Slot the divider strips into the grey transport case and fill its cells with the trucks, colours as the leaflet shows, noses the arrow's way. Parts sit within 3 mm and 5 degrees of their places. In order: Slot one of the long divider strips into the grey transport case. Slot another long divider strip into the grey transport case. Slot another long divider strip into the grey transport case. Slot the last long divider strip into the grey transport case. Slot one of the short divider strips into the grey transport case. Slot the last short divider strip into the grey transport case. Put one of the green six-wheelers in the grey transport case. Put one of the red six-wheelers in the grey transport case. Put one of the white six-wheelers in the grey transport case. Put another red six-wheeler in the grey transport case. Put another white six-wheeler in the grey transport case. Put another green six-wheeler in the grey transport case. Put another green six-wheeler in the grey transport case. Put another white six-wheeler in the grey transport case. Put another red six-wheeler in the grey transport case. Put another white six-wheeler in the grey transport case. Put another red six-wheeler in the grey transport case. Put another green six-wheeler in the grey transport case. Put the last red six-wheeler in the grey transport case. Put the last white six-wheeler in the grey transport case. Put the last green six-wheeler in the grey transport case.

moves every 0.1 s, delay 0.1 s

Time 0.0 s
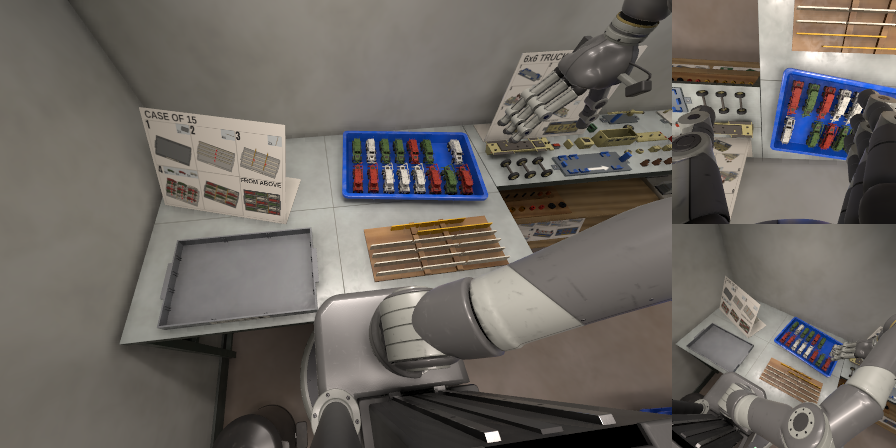C559 R624596378500600500401500489152t500408676i530590678m500590678r470590678e597543284 E494559

hold
E506501
E523502
E548504
E576506
E603508
E626510
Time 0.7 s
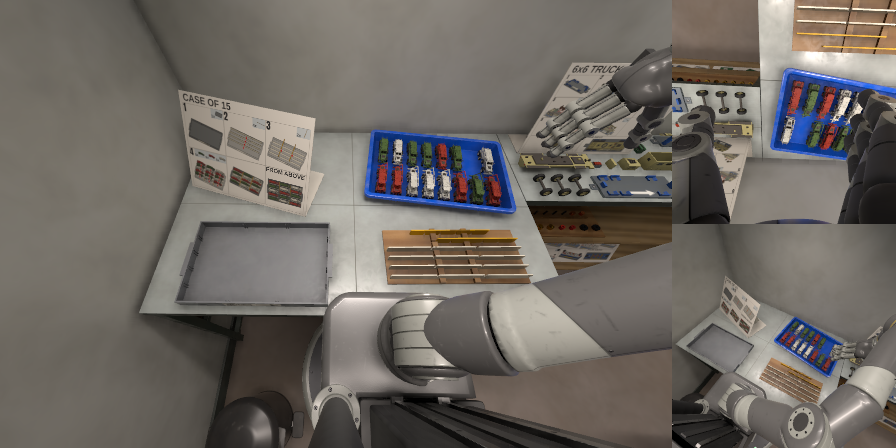C560 R653596347500600500401500511152t500408676i530590678m500590678r470590678e606542261 E507560

E645512
E659513
E667514
E669514
E665514
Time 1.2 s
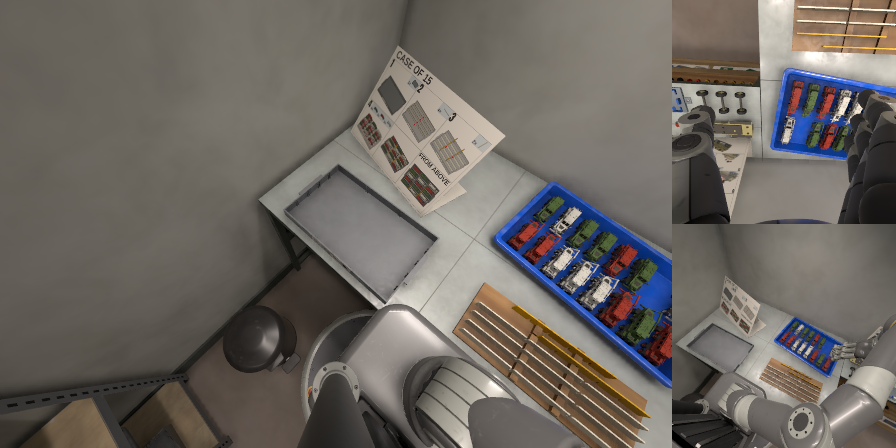C564 R685595199500600500441500581152t500408676i530590678m500590678r470590678e590541175 E554564

E655513
E639511
E618509
E592507
E564505
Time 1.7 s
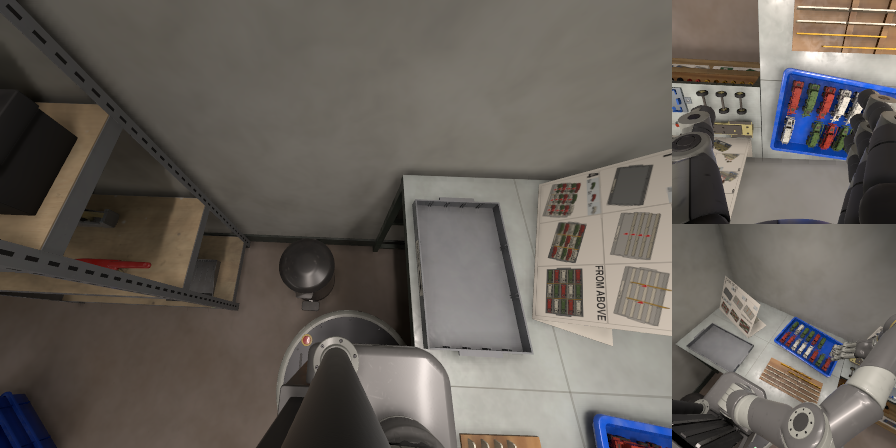C568 R604594079500600500516500599152t500408676i530590678m500590678r470590678e520541130 E599568

hold
hold
hold
hold
hold
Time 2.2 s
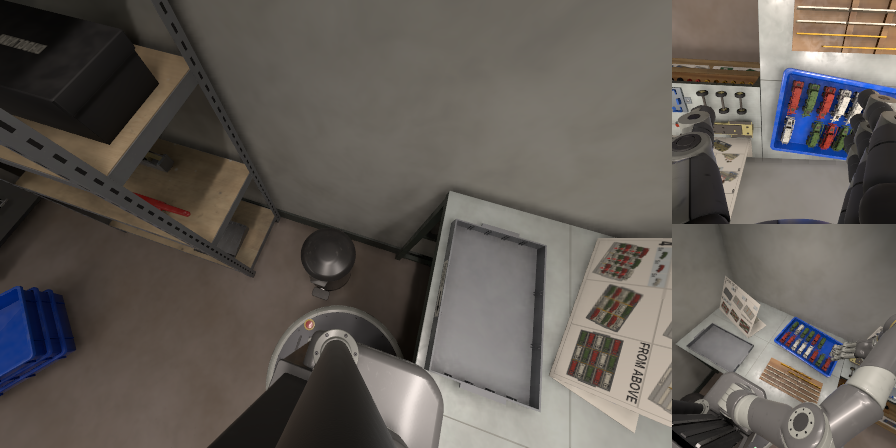C568 R576594064500600500532500595152t500408676i530590678m500590678r470590678e502540128 E609569

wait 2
E498500
E485499
E463497
E435494
E407491
E382488
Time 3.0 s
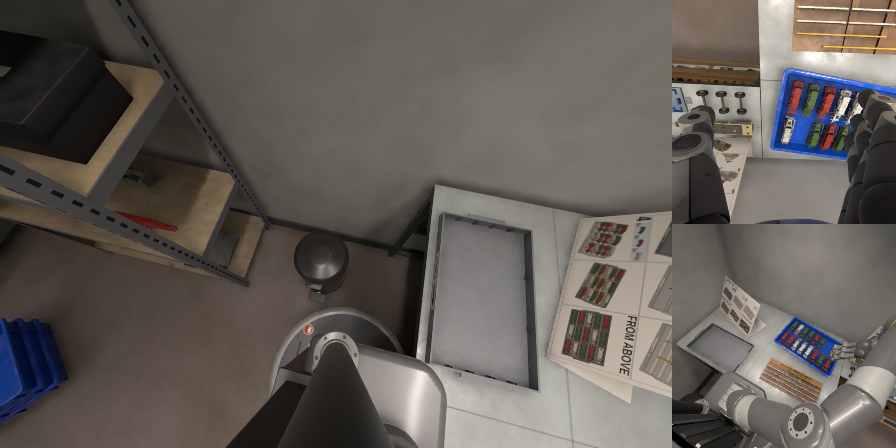C567 R606594081500600500514500599152t500408676i530590678m500590678r470590678e522541130 E598568

E362486
E346484
E335483
E331483
E334483
